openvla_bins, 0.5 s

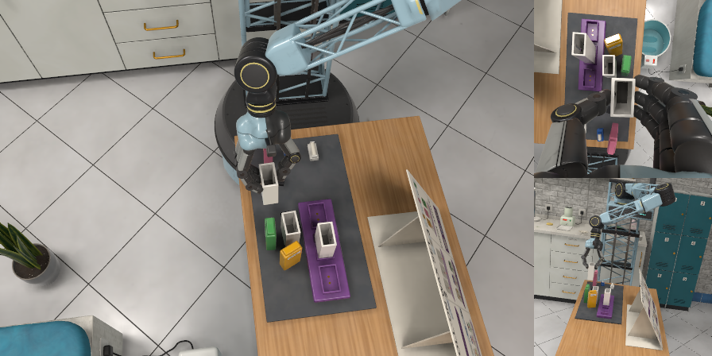R 2 -7 1129, 7 75 65, -99 14 -5, 29, tips 0 -28 175, 30 25 177, 0 25 178, -30 25 178. Camera 1229, -1 -45 -89

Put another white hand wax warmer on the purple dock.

177 170 77 128 129 130 24 128 128 128 128 128 128 128 128 128 128 128 128
